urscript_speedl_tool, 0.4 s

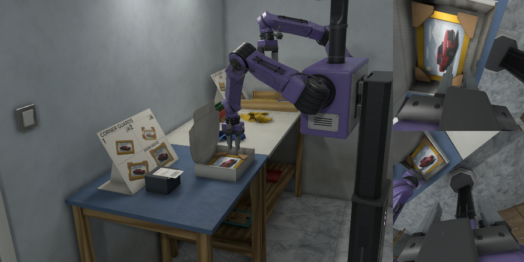R 329 299 1864, 3 98 -18, 77 9 63, 80. L 140 642 1706, 3 100 7, 90 1 -43, 27. Base. Camera 757, -2 31 95, 100 5 0

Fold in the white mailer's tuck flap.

speedl(in_tool([0.196, -0.070, 0.153, 0.38, -0.41, 1.00]), a=5) # right
rq_move(90) # right
speedl(in_tool([-0.105, -0.094, -0.238, 0.01, 0.58, -0.01]), a=5) # left
rq_move(183) # left
set_base([0.000, 0.000, 0.000])
